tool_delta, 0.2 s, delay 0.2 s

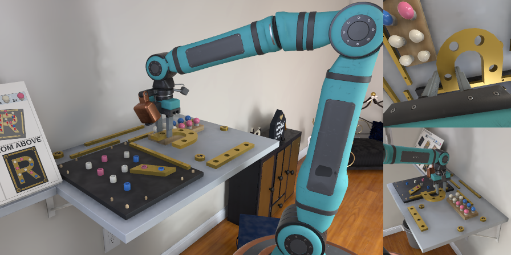R -90 371 999, 1 100 1, 75 0 -66, 37. Camera 437, 0 33 94, 100 -1 0

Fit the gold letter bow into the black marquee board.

R362468500500499500490
